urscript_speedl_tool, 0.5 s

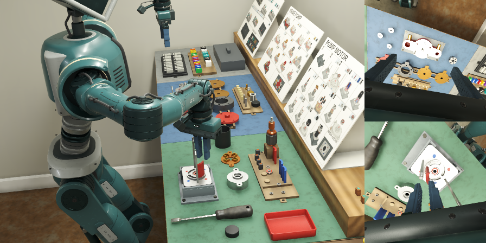R 7 720 1210, 0 100 1, -84 0 54, 15. L -110 543 1815, 0 100 0, -16 0 99, 110. Base. Camera 845, -3 45 89, 100 8 0

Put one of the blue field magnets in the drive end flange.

speedl(in_tool([-0.089, -0.153, 0.011, -0.01, 0.00, -0.38]), a=5) # right
rq_move(213) # right
speedl(in_tool([0.000, 0.000, 0.000, 0.00, 0.00, 0.00]), a=5) # left
rq_move(0) # left
set_base([0.000, 0.000, 0.000])
